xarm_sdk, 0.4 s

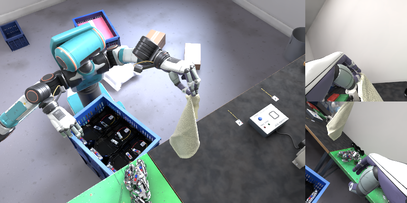R 580 -200 918, 25 6 -97, 93 25 26, 30, tips 15 25 122, 23 70 123, 7 70 123, -9 31 79, -18 32 71. L 831 176 1177, 74 4 -67, -59 -44 -68, 0, tips 16 -44 119, 24 -59 122, 6 -57 122, -8 -28 64, -17 -31 56. Camera 1191 -187 1819, -51 30 -81, 55 83 -4
right.set_servo_cartesian([579.6, -200.0, 918.3, 165.0, 0.3, 105.1])
right.set_gripper_position(276)
right.move_thumb(14.8, 24.7, 122.1)
right.move_index(23.5, 70.1, 122.8)
right.move_middle(6.6, 69.8, 122.6)
right.move_ring(-8.7, 31.4, 78.6)
right.move_little(-18.4, 31.8, 70.6)
left.set_servo_cartesian([830.7, 175.5, 1177.1, -134.9, -17.4, -70.2])
left.set_gripper_position(0)
left.move_thumb(16.1, -44.0, 119.2)
left.move_index(24.1, -58.7, 122.1)
left.move_middle(6.1, -57.2, 122.3)
left.move_ring(-7.9, -28.3, 64.4)
left.move_little(-16.7, -31.0, 56.3)

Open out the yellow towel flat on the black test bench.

right.set_gripper_position(274)
right.move_thumb(14.6, 24.2, 121.6)
right.move_index(23.5, 69.6, 122.8)
right.move_middle(6.6, 70.0, 122.7)
right.move_ring(-8.7, 30.9, 78.0)
right.move_little(-17.7, 32.6, 70.3)
left.set_servo_cartesian([824.9, 173.5, 1174.6, -138.3, -28.5, -57.4])
left.set_gripper_position(1)
left.move_thumb(17.9, -57.4, 113.3)
left.move_index(21.5, -46.5, 118.1)
left.move_middle(5.5, -47.9, 117.9)
left.move_ring(-8.2, -28.5, 62.7)
left.move_little(-16.7, -31.2, 57.5)
